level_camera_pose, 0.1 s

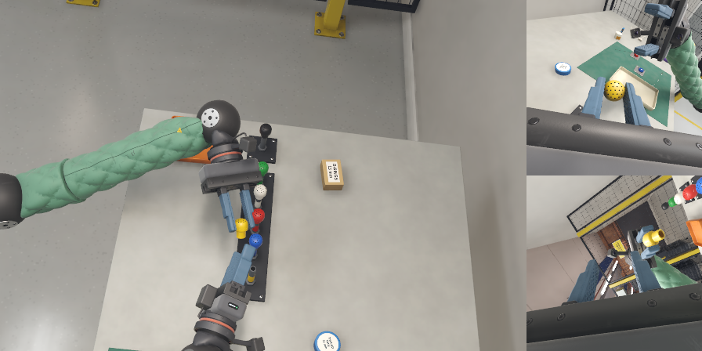R 76 1087 494, 31 -7 95, -28 95 16, 46. L 75 1142 586, 25 28 -92, -94 -16 -31, 27. Camera 1350, 9 85 52, 99 -10 0
R519772374531493595472595516046 L519786397525528408406484469027

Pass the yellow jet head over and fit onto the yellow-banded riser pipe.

L521790394519543412404490474017
